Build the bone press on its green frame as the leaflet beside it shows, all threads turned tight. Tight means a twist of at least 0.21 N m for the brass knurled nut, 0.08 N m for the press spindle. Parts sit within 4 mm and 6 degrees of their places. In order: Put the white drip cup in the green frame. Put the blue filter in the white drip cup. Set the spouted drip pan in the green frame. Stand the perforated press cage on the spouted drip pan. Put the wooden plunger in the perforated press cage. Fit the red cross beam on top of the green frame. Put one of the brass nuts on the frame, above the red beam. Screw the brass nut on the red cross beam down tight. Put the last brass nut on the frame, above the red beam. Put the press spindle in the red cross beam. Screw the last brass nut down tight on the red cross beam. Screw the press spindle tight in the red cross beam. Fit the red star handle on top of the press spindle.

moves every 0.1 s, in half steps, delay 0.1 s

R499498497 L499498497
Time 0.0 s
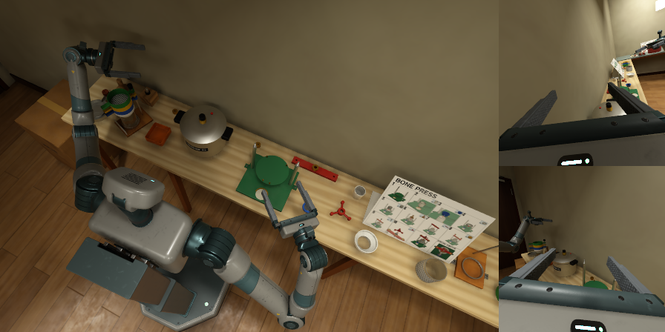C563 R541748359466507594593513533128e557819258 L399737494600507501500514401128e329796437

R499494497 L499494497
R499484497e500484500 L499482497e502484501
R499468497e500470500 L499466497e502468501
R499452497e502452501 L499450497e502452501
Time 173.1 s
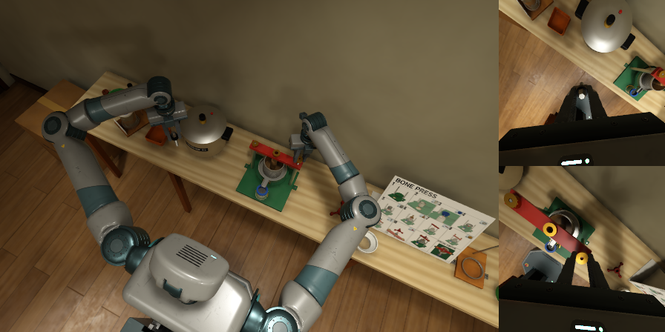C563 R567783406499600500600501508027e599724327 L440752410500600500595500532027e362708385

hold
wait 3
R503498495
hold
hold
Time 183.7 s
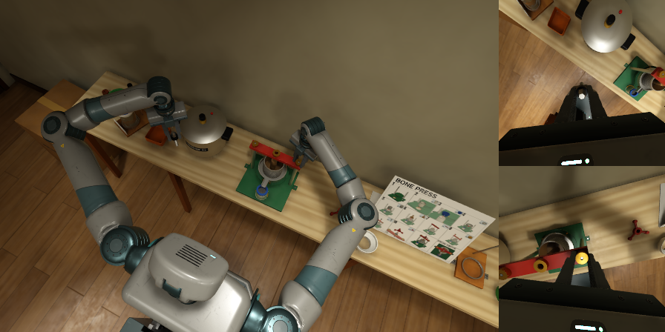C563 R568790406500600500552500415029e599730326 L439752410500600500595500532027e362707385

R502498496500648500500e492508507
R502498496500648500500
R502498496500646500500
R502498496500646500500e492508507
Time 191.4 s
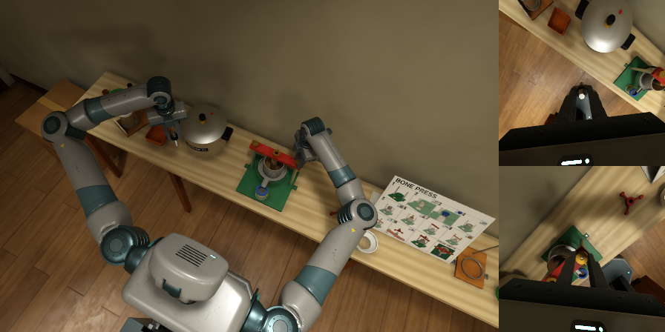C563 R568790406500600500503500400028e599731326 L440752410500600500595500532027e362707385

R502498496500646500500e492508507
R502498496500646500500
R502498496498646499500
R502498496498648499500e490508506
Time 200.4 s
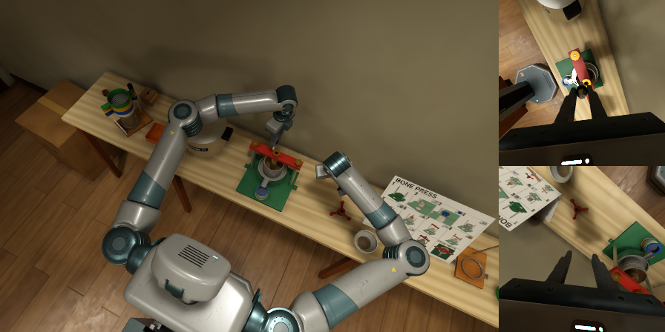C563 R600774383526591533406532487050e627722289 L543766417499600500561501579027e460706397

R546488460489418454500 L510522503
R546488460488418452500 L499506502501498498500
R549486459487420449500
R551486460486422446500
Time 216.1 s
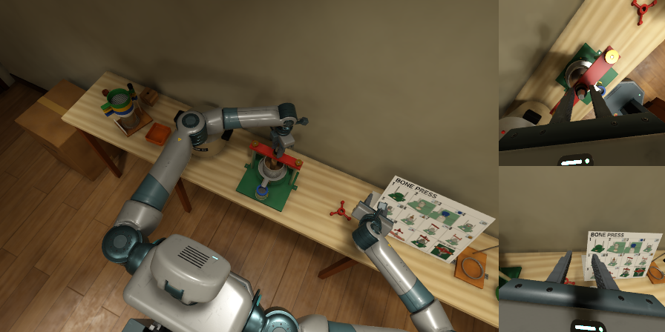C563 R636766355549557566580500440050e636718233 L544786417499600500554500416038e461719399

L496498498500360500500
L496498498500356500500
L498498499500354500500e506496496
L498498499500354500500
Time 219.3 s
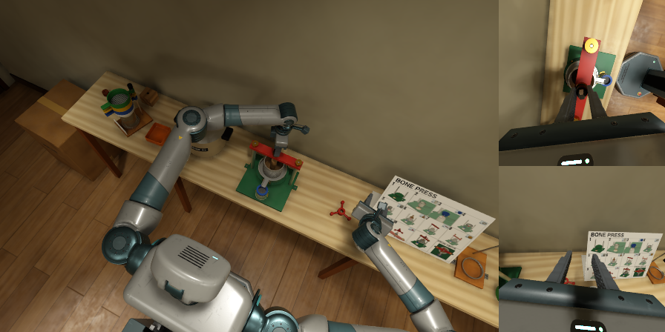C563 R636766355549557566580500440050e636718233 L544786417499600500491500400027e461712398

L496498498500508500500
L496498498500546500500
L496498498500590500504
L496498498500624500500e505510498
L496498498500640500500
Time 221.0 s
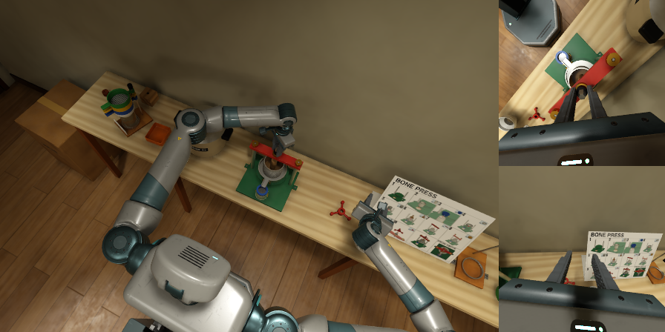C563 R636766355549557566580500440050e636719233 L544786417500600500474500597027e460717399

L497498496500648500500
L497498496500646500500
L497498496500646500500e508504497
L497498496500646500500
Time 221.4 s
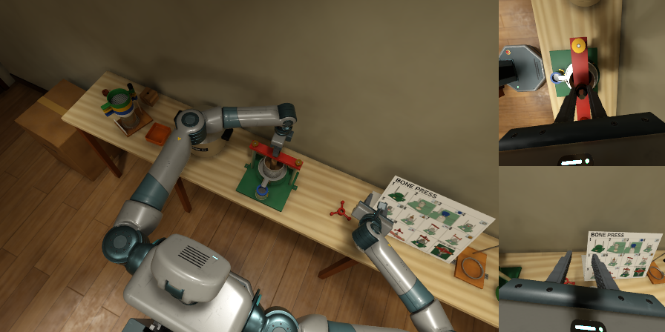C563 R636766355549557566580500440050e636719233 L544787417500600500554500584027e460718399

L497498496500648500500
L497498496500648500500e508504497
L497498496500648500500
L497498496500646500500
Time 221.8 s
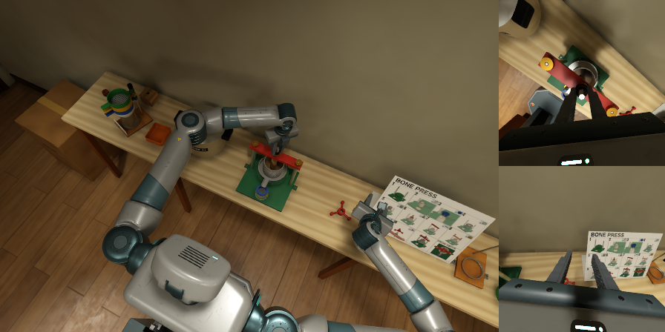C563 R636766355549557566580500440050e636719233 L544787417500600500599500516027e460718399

L497498496500646500500
L497498496500646500500e508506497
L497498496500648500500
L497498496500640500500
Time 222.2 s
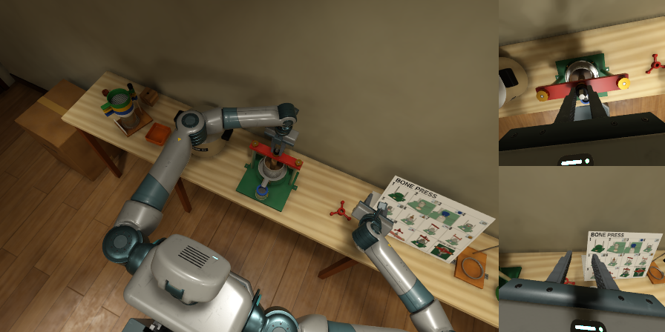C563 R636766355549557566580500440050e636718233 L544787417500600500579500438027e460719399

L497498496500602500500
hold
hold
hold
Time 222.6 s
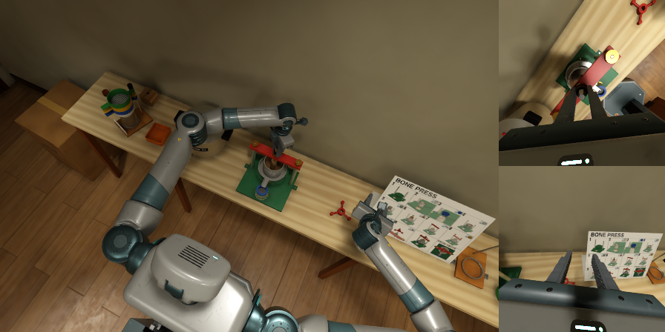C563 R636766355549557566580500440050e636718233 L544787417500600500536500407027e460720399

hold
hold
L496498498500500500511
hold
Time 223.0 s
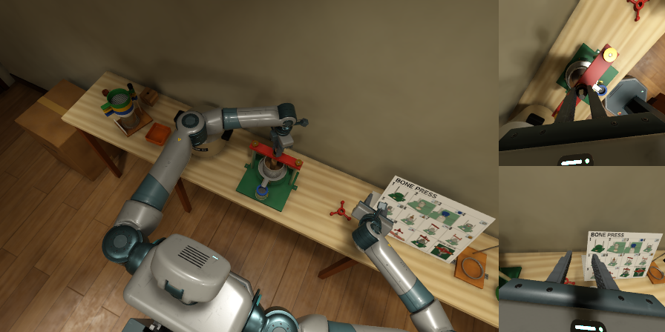C563 R636766355549557566580500440050e636718233 L544787417500600500534500406034e460720399

L496498498
hold
L496498498500474500500e508496497
L496498498500430500500
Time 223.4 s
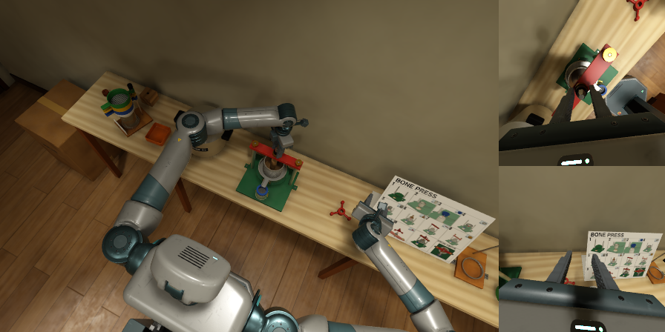C563 R636766355549557566580500440050e636718233 L544787417500600500537500407038e460720399

L496498498500390500500
L496498498500368500500e508494497
L496498498500358500500
L496496498500356500500
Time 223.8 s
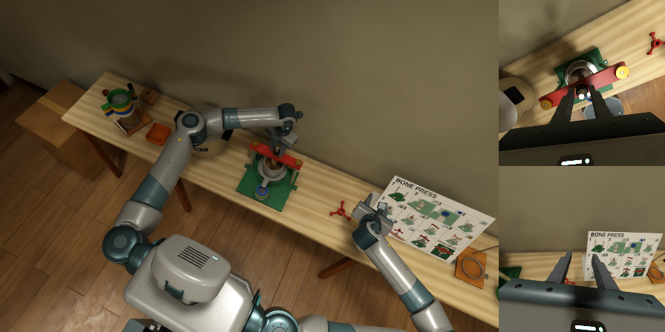C563 R636766355549557566580500440050e636719233 L544787417500600500587500450038e460718399

L496498498500354500500
L496498498500354500500e505500498
L496500498500354500500
L496498498500354500500e508492497
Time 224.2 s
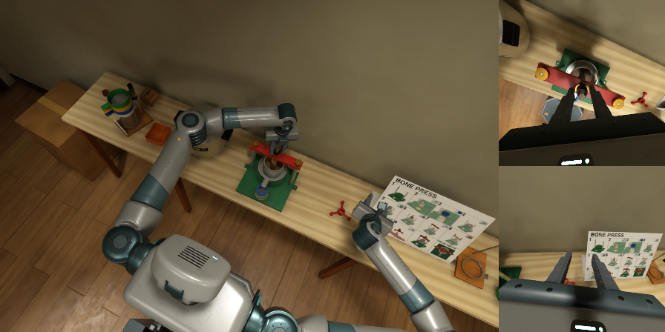C563 R636766355549557566580500440050e636718233 L544787417500600500595500530038e460718399

L496498498500354500500
L497498501500354500500
L498496499500356500500
L498498499500356500500e506494496
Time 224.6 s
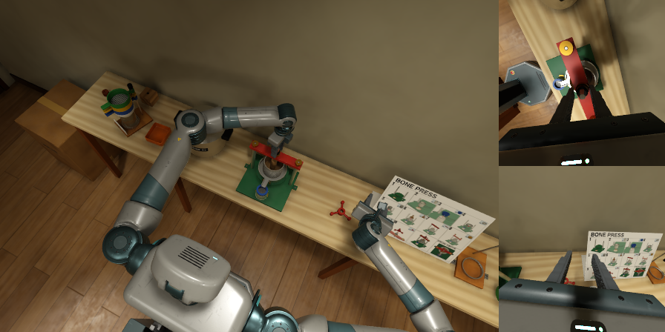C563 R636766355549557566580500440050e636719233 L544787417500600500542500591038e460718399

L496498498500354500500
L496496498500354500500
L496498498500354500500
L496498498500354500500e508500497
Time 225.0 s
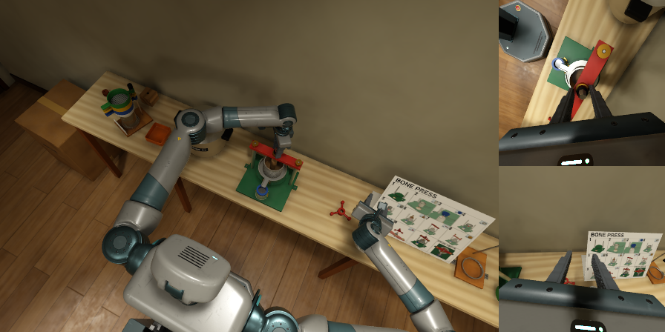C563 R636766355549557566580500440050e636719233 L544787417500600500462500593038e460717399

L496498498500354500500
L496498498500354500500e511492496
L496498498500354500500
L497498501500354500500
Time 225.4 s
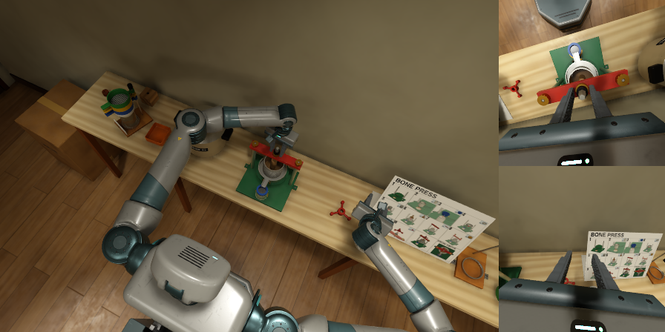C563 R636766355549557566580500440050e636719233 L544787417500600500406500535038e460715398

L496498498500354500500e506496496
L496498498500356500500
L496498498501356498500
L496498498501354498500e505494498
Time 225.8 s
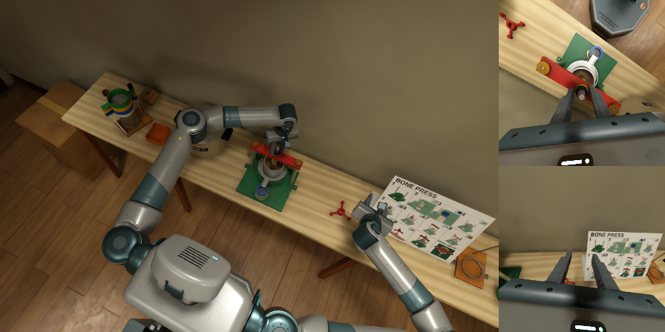C563 R636766355549557566580500440050e636719233 L544787417499600500411500455038e461715398

L496498498501354498500
L498496499500354500500
L496498498500380500500
L496498498500424500500e506494496
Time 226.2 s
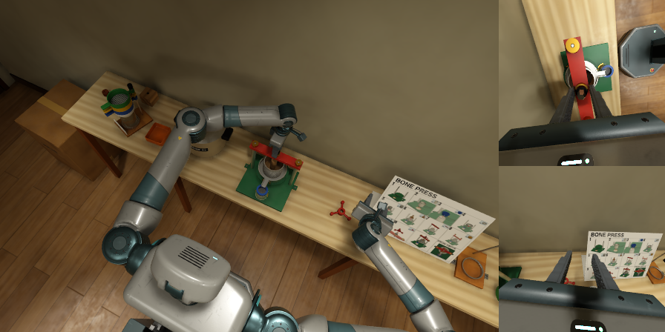C563 R636766355549557566580500440050e636719233 L544787417500600500471500404038e461714398

L496498498500464500500
hold
L496498498500496500482
hold
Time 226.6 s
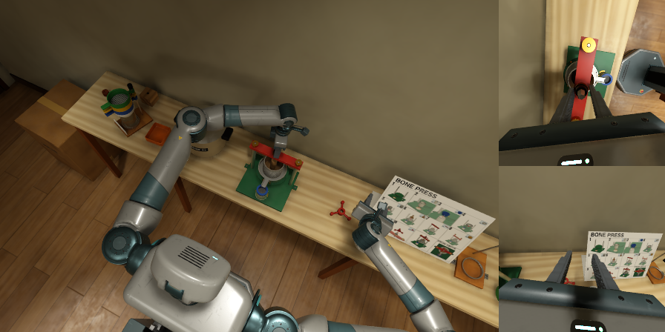C563 R636766355549557566580500440050e636719233 L544787417499600500486500401036e461712398

hold
hold
L497498496500526500500
L497498496500570500500
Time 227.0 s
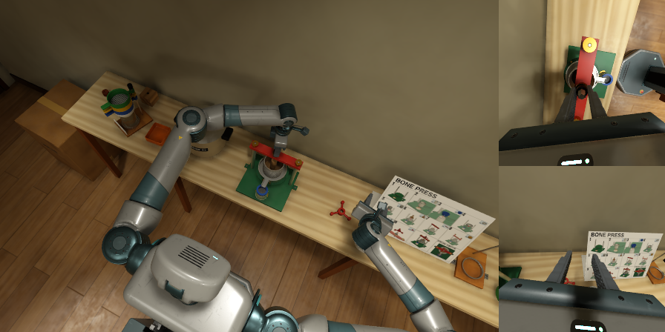C563 R636766355549557566580500440050e636719233 L544787417499600500484500401027e461712398

L497498496500610500504
L497500496500634500500e503514499
L497500496498642499500
L497500496498646499500
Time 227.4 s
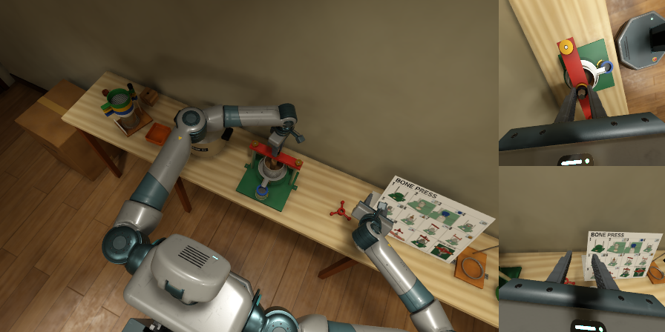C563 R636766355549557566580500440050e636719233 L544787417500600501427500432027e460714398

L497500496500646500500e507512499
L497500496500646500500
L497500496500646500500
L497500496500648500500e507510499
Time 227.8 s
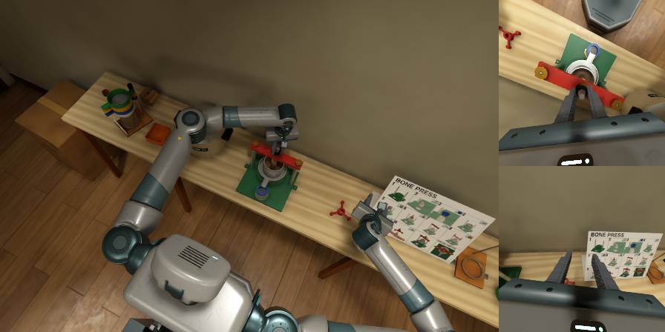C563 R636766355549557566580500440050e636719233 L544787417500600501400500507027e460716399

L497500496499648502500
L497500496499648502500
L497500496499646502500e511508496
L497500496500646500500
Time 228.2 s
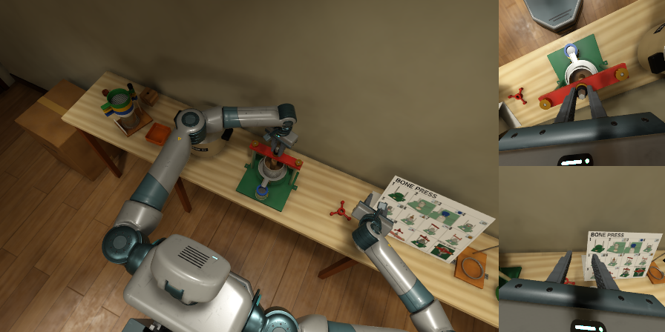C563 R636766355549557566580500440050e636719233 L544787417500600500438500578027e460717399

L497500496500646500500
L497500496500648500500e504504497
L497500496500648500500
L497500496500646500500
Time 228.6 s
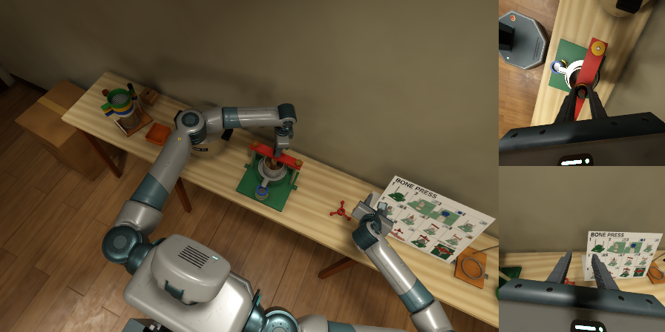C563 R636766355549557566580500440050e636719233 L544787417500600500516500599027e460717399

L496500498500646500500
L496500498500646500500e510510498
L496500498500646500500
L496500498500646500500
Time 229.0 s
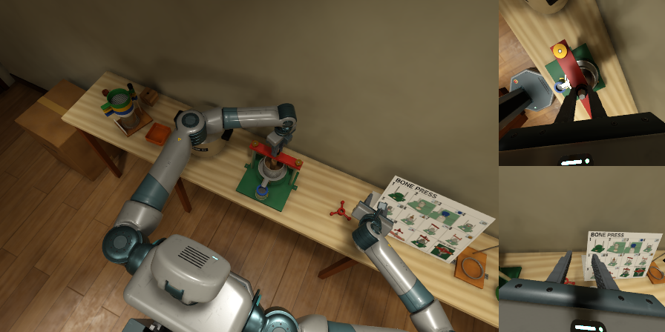C563 R636766355549557566580500440050e636718233 L544787417500600500583500555027e460718399

L496500498500646500500e508504497
L496500498500646500500
L496500498500644500500
L496500498500644500500e508502497
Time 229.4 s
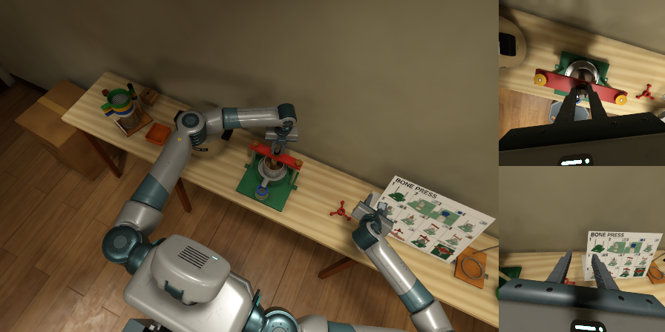C563 R636766355549557566580500440050e636719233 L544787417500600500597500477027e460719399

L496500498500620500500
L496498498500578500500
hold
hold
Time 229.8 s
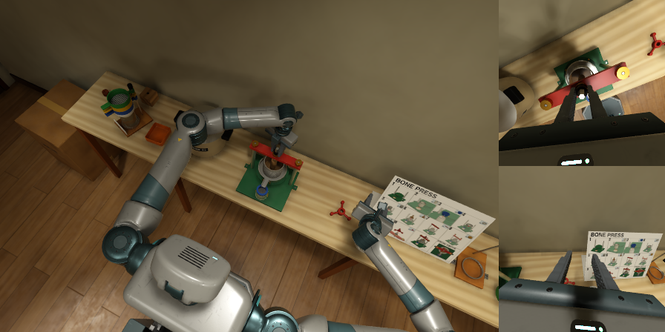C563 R636766355549557566580500440050e636719233 L544787417500600500573500431027e460719399

hold
hold
L496498498500502500521
hold
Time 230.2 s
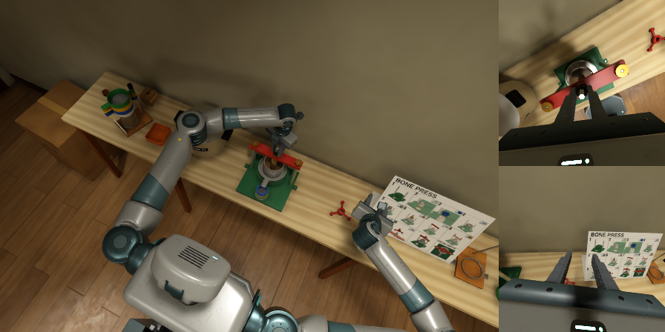C563 R636766355549557566580500440050e636719233 L544787417500600500571500430041e460719399

hold
hold
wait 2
R492530503500502500508 L496466498
R488564507500504500518 L494432499
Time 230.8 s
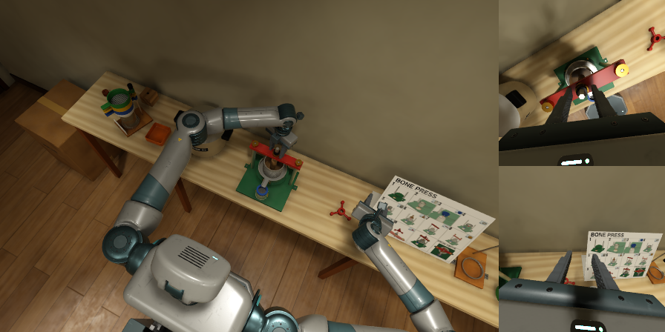C563 R636767355549557566580500440057e636719233 L544787417499600500571500429048e460718399

R481598511500506500500 L472408507508496497500
R479612512501508498509 L442410518516492494500
R476620513501510498500 L399434533525486490500e379456530
R475622515501510498509 L362460546534480485500e335468533
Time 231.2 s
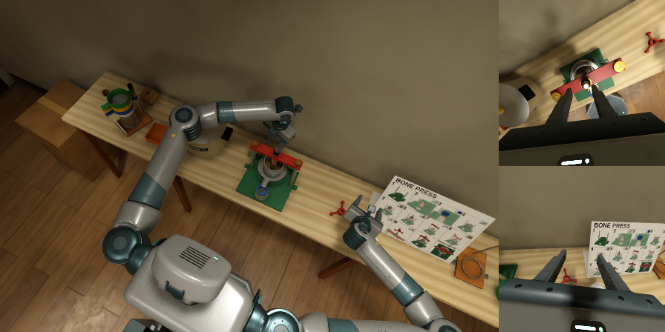C563 R634785357552557564577500437077e637725242 L537773420502600507573504432048e450710401

R475624515500510500500 L339482553540478482500e309482527
R475624515500510500510 L331490554541476480500
R478624514500510500500e488564574 L332490552542478478500
R479626512500510500507e483568576 L332488552540478477500
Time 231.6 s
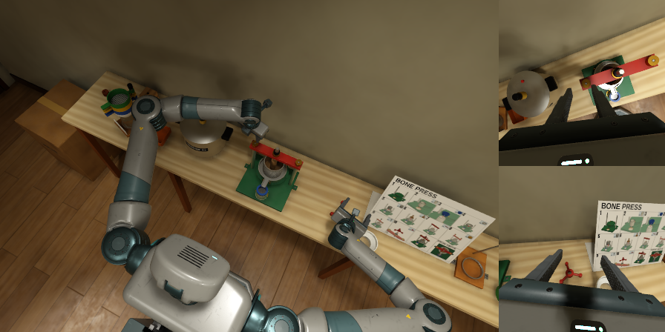C563 R630805360556557560574500432096e636735253 L510771429510594531582509444048e418708404

R484626514500508500500e480568573 L331488551540478477500
R488622516500508500500e478566567 L330490553541478475500
R498608519e477562556 L330490553541478475500
R504586520 L331488551542480474500
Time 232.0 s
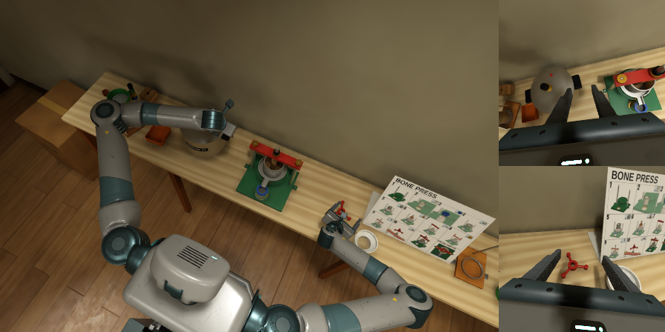C563 R628826363558557558570500429103e633746264 L483769438518582554590509457048e385712398

R507556512 L331486551540480473500
L334484548540482473500
L353484542534484476500
L382488532529488481500
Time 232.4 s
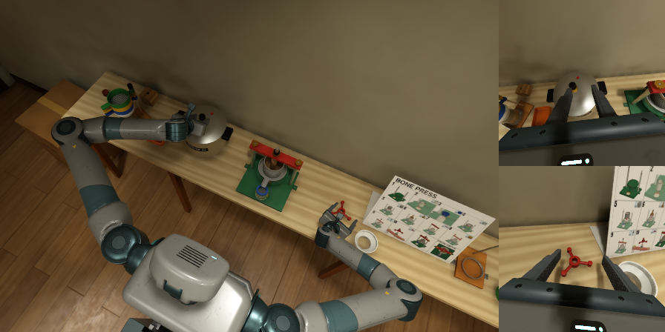C563 R629833365559557558570500429103e631750266 L456767447522565573595503468048e357720383

L426490520
hold
hold
hold
